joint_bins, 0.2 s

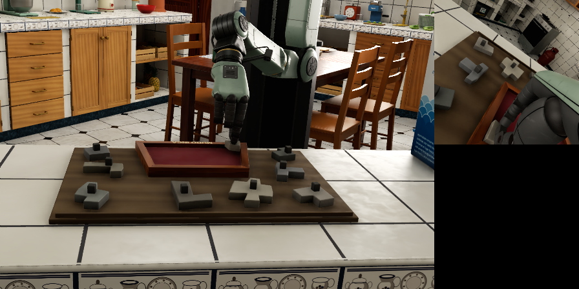R joints 51 -4 120 24 -86 -37, 415 -263 973, 2 0 -100, 98 -18 2, 1, tips 20 42 148, 21 69 150, 8 54 76, -13 52 67. Torso joints 780. Base. Camera 1538 -542 1325, -93 20 -31, 19 98 6

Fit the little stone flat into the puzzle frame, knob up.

128 127 127 128 130 127 0 128 128 128 128 128 128 128 128 128 128 128 128 128 128 128 128
